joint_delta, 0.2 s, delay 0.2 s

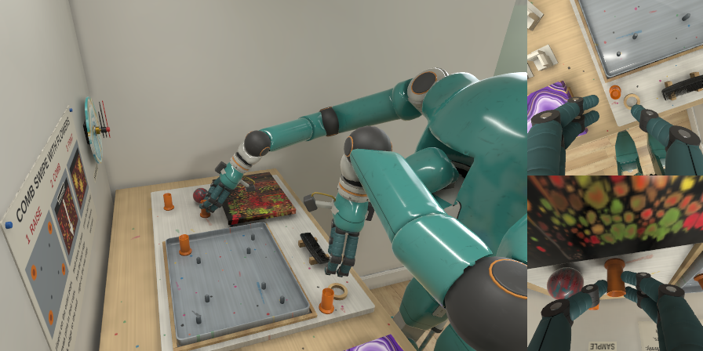R joints 50 52 -41 92 38 -63 -47, 629 -277 56, 63 1 -77, -3 100 -1, 17, tips 0 -17 145, 12 16 147, -12 17 146. L joints 79 52 -59 128 -100 96 -11, 365 104 152, 13 -3 -99, -19 -98 1, 41, tips 0 30 146, 12 -29 146, -12 -29 147. Torso joints 475. Base. Camera 558 630 613, -9 -88 -46, -99 10 1

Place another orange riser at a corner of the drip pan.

R513511508516516478499485t500509497i500494498m500494498 L500500500500500500500499t500500500i500500500m500500500
